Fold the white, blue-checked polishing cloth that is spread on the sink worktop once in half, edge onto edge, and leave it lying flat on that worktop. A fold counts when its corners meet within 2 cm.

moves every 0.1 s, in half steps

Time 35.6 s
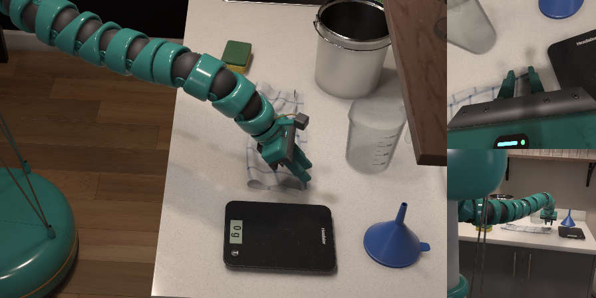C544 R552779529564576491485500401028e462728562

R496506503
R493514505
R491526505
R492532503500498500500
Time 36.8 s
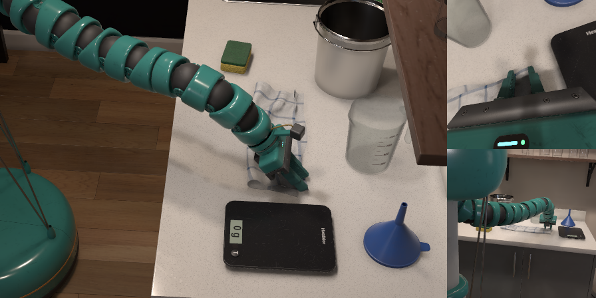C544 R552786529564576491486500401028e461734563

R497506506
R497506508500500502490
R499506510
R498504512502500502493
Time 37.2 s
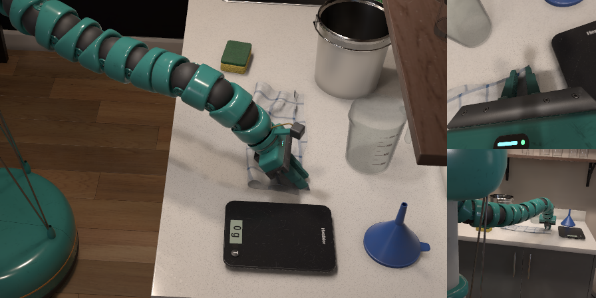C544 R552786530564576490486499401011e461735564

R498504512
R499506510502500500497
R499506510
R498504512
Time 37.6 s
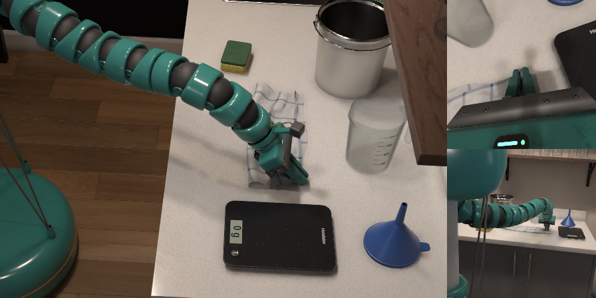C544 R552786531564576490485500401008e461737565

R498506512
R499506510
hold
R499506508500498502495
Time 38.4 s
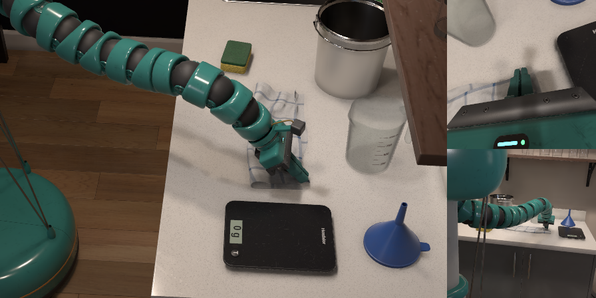C544 R552786532564576490486499401002e461737566

hold
hold
R496490501500500500500
R492482503
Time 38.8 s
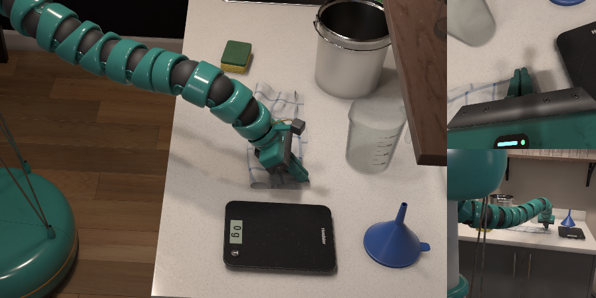C544 R552785532564576490486499401002e461737566

R487468504
R479460507
R471454508
R466462510
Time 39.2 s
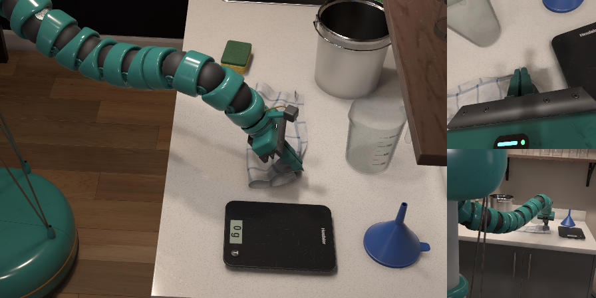C544 R547777534564576490485499401002e459740568

R468474510
R475482509502498502500
R485488504
hold
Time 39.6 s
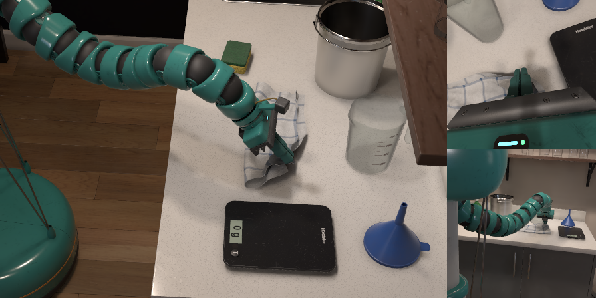C544 R543774535564577491486500401002e457742569

hold
hold
R496488503
R493478507
R493466511
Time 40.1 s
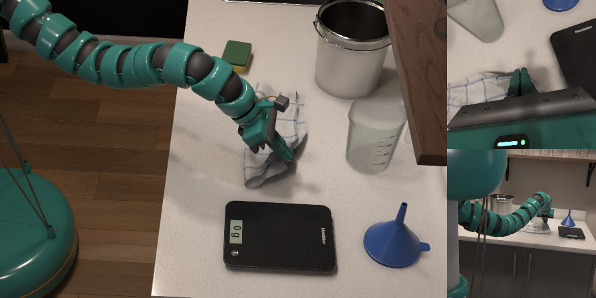C544 R542773536563577491486500401002e457742570

R490456515
R488448519
R489448523
R491448523
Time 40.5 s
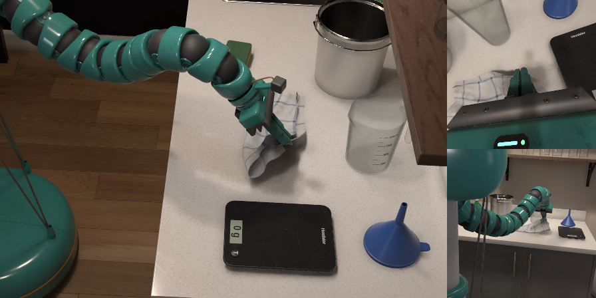C544 R540764539564577491486500401002e457738572

R493452521
R496462516
R497474512
hold
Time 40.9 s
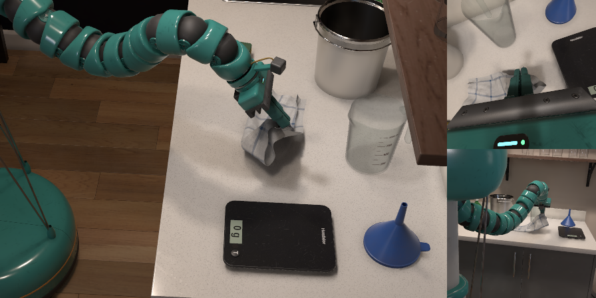C544 R539755543563577491486500401002e458734573

hold
R498496500
hold
hold
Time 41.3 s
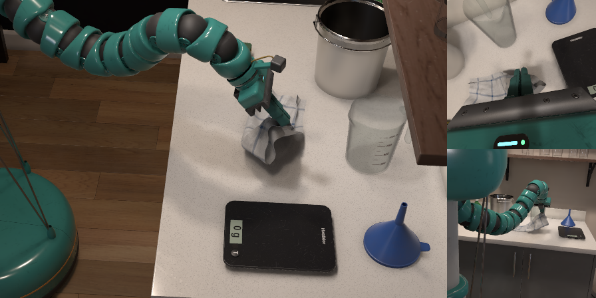C544 R539755543563577491486500401002e458734573

hold
hold
hold
R501504494
R506514485
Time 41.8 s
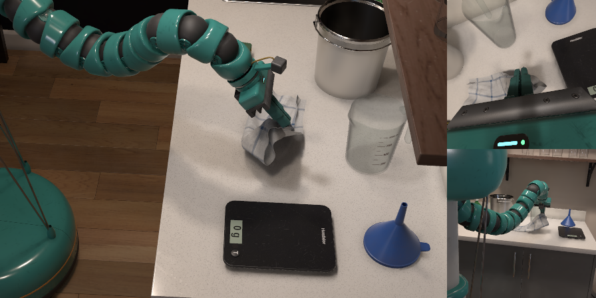C544 R540755542563577491486500401002e458734573

R511526475
R516536470
R518538468
R518544472e501498474
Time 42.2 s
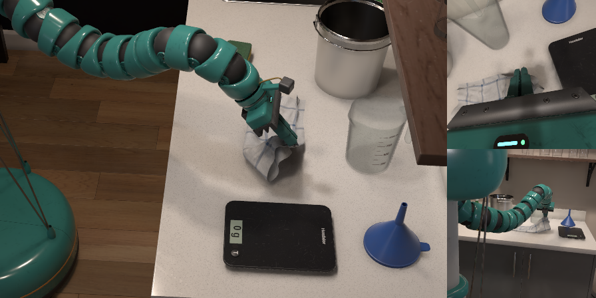C544 R544763535563577491486500401002e459734568

R517544474e499496478
R515546478e503498478
R513548477e503496480
R511550479e503496480
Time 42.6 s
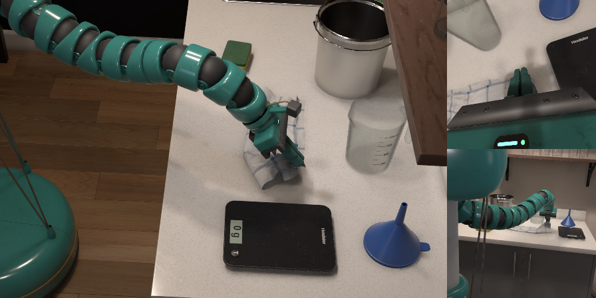C544 R548773531563577492487500401002e459733564

R506552481e504500484
R502552486e502496486
R501540490
R499528496
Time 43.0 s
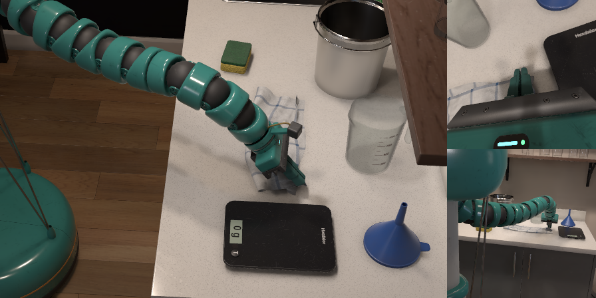C544 R549784527564577491486500401002e459733561

R496516501
hold
R498498502
hold
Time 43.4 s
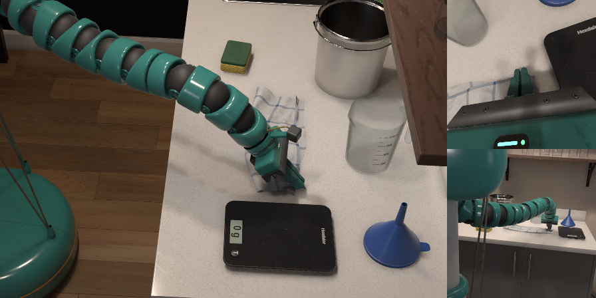C544 R549786527563577491486500401002e459734561

R500498502500500498500
R508498503499500492500
R514498502498500488500
R514504502497500490500
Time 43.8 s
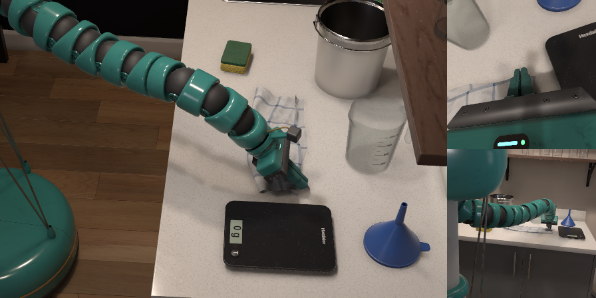C544 R551786527567574491486500401002e459736562

R508508501
R504506502500500498500
hold
hold
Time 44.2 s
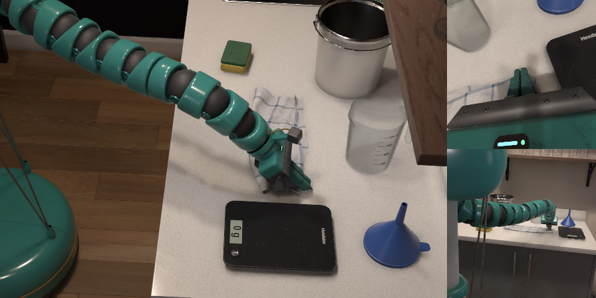C544 R553786527569572490486500401002e460735561

hold
R496504501500500500510
R496504499500500500506
R496504498500500502510
R496502498
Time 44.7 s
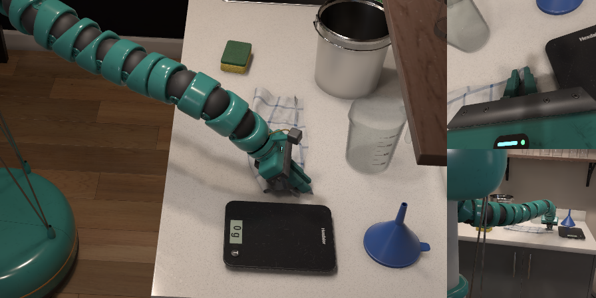C544 R553786526569571490486500401012e460735561

R494504499500500500508
R492504497
R494504497500500502505
R494504497
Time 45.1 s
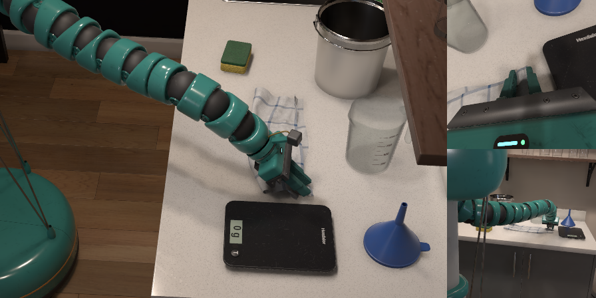C544 R553786525569571490486500401022e460734560

R494504499500500502505
R494502497
R494502497500500500503
R494502497
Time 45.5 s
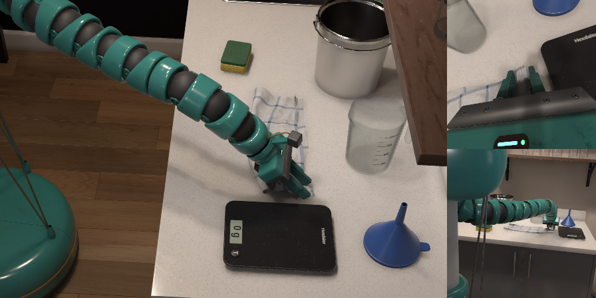C544 R553786524569571490486500401030e460733560

R494502499
R494502499500500502500
R494500501
hold
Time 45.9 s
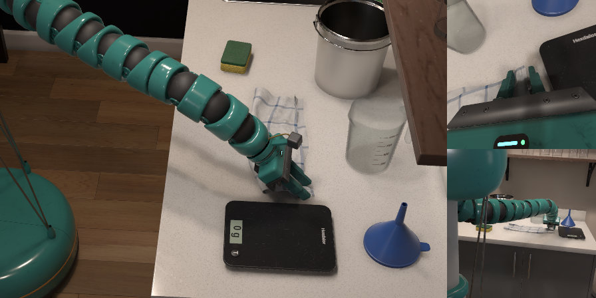C544 R553786523569572491486500401030e461732559

hold
R494490503
R494484501499500504500
R488472498499500504500
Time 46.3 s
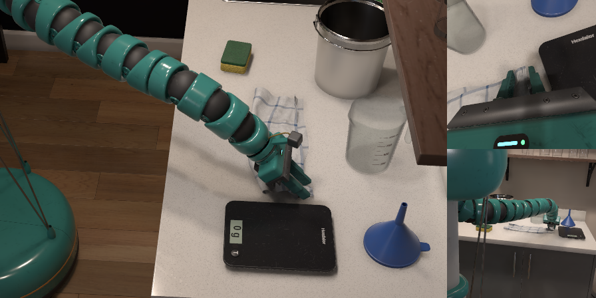C544 R552785523569572490486500401030e461730559

R480464497499500504500
R469466490501500504500
R467472490501500506500
R471480492
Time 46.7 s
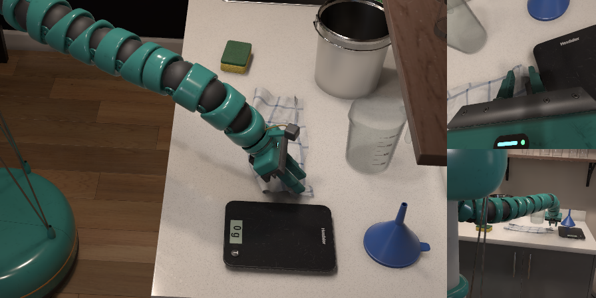C544 R548779521566575491486500401030e457724556

R477486493
hold
hold
R497498506
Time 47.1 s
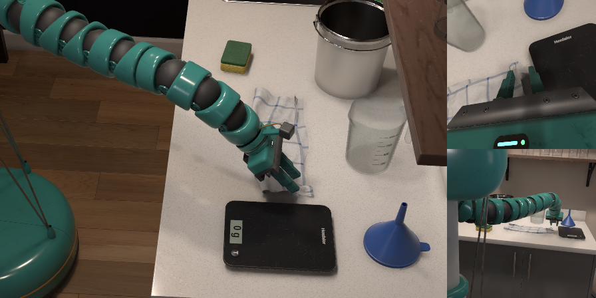C544 R545777520565575490486500401030e455724555

hold
hold
R496498501
hold
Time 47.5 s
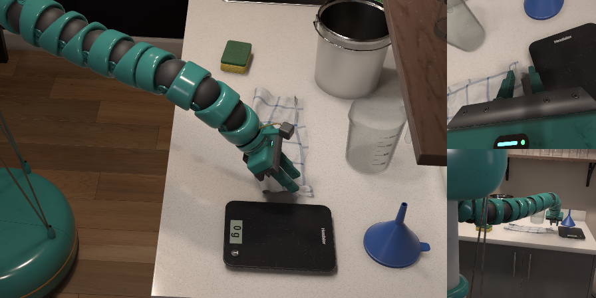C544 R545777520565575490486500401030e454724555

R498498502500502500496
R498500502500506500500
R498504500498512500486
R498506498494518497500
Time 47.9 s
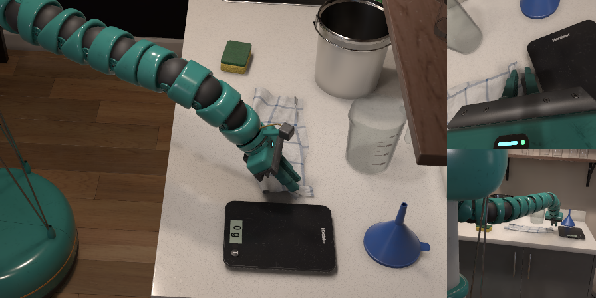C544 R545778520565575487481499402016e455723555

R500506498495520495492
R501508496495522495500
R501512496494524497494
R502516498492522497500
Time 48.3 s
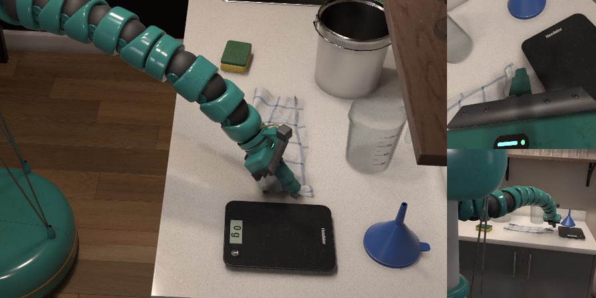C544 R546781519563573474466496406000e458715560

R501516496492520497500
R500518498496514498500
R502514502498508500500
R498516504
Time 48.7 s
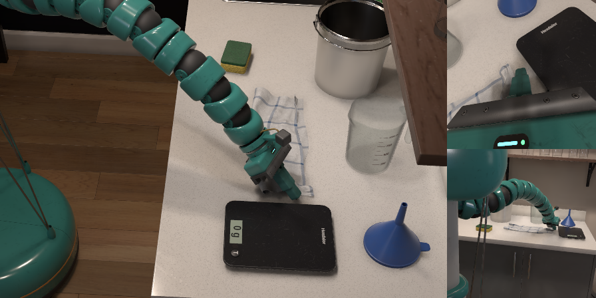C544 R546785518561571465456494410000e464711565

R499510504498502500500e515508506
Re512504503
R498500502
hold
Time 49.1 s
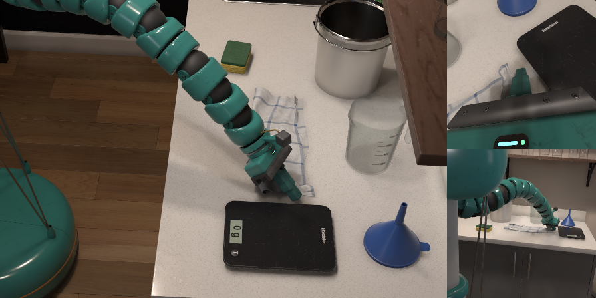C544 R547786518561570464455493411000e466711566

R496500501
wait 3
R498502502
R498504502
hold
R502504502
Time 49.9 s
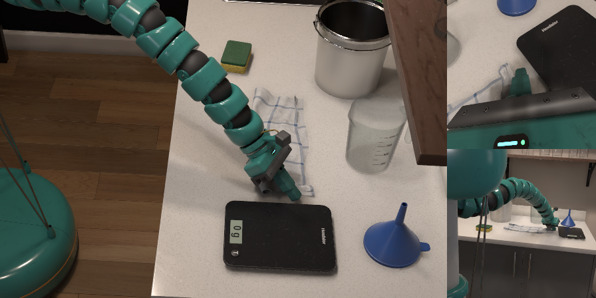C544 R547786518561570464455493411000e466711566

R506504501500498500500
R512504502500498498500
R514502500500498498500
R518502500500498498500
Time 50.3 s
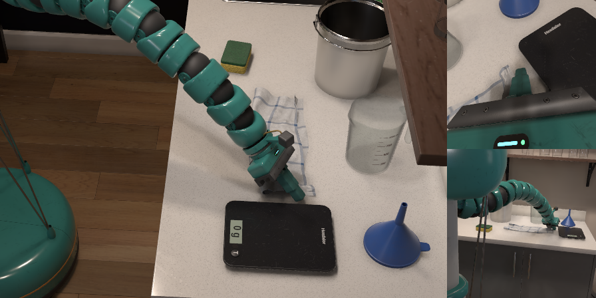C544 R549786518563570465456494410000e467713566

R520502501498498498500
R516500500498498498500
R514500500498498498500
R514502500
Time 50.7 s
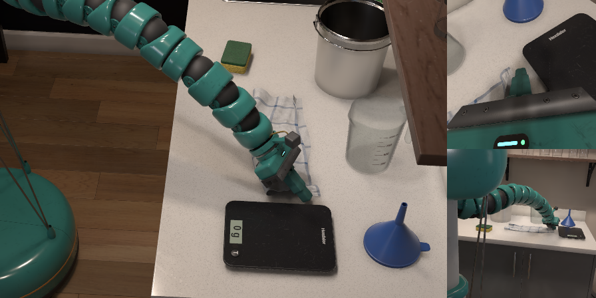C544 R553786517564568465457493410000e468717566

R512500500
R506500501500500498500
hold
hold
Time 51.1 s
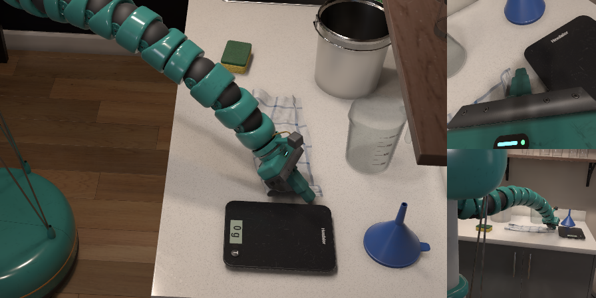C544 R554786517565568465457494410000e468719566

R498490502
R499482504
R513476508498500498500e515496510
R524480515499498496500e522508521
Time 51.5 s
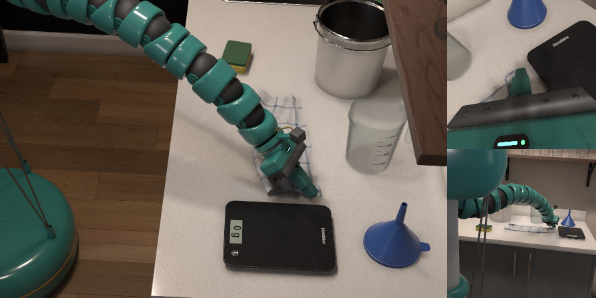C544 R556783519565567465458494410000e469717567

R526494517e520532521
R519508510498500498500e510552517
R509512505e506550513
R500514502e503544508
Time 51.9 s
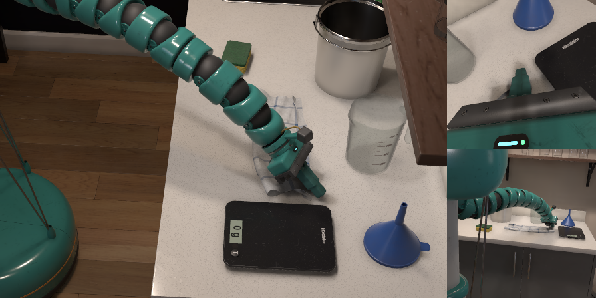C544 R560786520566566465458494409000e472722570

hold
hold
R496498499
hold
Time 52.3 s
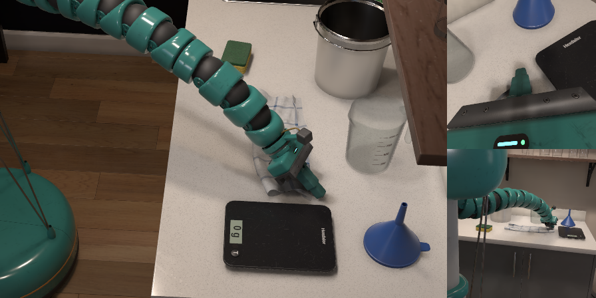C544 R560786520566566465458494409000e472723571

R498498502
hold
R498500502
R496502501
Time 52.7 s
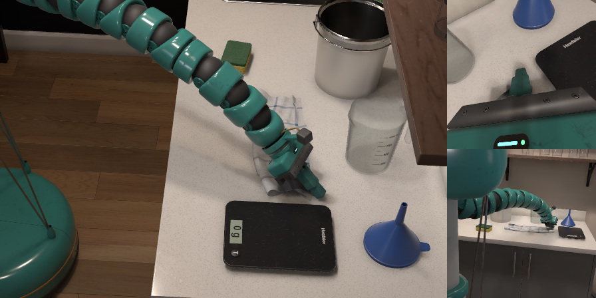C544 R560786520567566464458494410000e472723571

hold
R494502499
R490504497500500502500
R485504492502500502500
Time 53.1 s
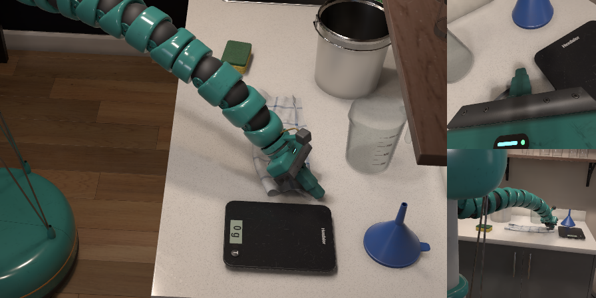C544 R559786520566566464458493409000e472723571

R483504492502500502500
R483504492502500502500
R482504496501500504500
R482506496
